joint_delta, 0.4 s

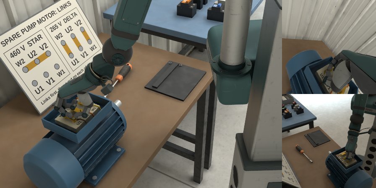R joints -95 46 112 -22 14, -15 575 205, -16 13 -98, 10 99 11, 0, tips 18 35 106, 19 56 108, 7 45 70. Torso joints 774. Base. Camera -720 336 868, 77 5 -64, 1 -100 -6

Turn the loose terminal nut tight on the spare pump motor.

R500501500500500504t493498499i507503500m500500499 B500500500
